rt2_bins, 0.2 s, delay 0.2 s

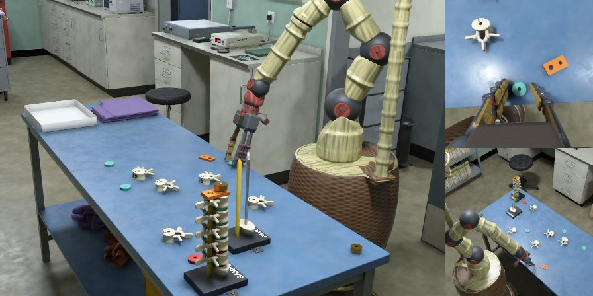R 385 -128 27, 34 10 -94, 26 -97 0, 54. Base. Camera 923 1625 749, -25 -90 -35, -96 26 2

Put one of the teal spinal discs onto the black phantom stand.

0 128 128 128 128 128 128 210 128 128 128
